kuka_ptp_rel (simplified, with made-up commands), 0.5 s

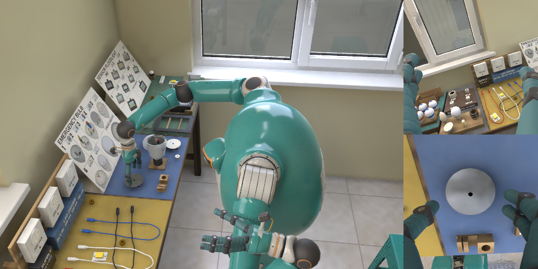R joints 77 36 -71 76 -102 82 -35, 521 -104 57, 1 0 -100, 0 -100 0, 84, tips 0 -51 146, 12 50 147, -12 50 147. L joints 14 31 129 144 -53 110 -106, 112 423 418, 98 -13 12, -9 -94 -33, 126, tips 0 75 145, 12 -74 147, -12 -74 147. Torso joints 484. Base. Camera 25 1084 1244, 13 -77 -62, -99 -15 -2

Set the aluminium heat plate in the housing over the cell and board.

R: PTP_REL {A1 -1.61, A2 -1.36, A3 -0.99, A4 -2.26, A5 -1.29, A6 -2.20, A7 -1.00}
R: GRIP(84.8)
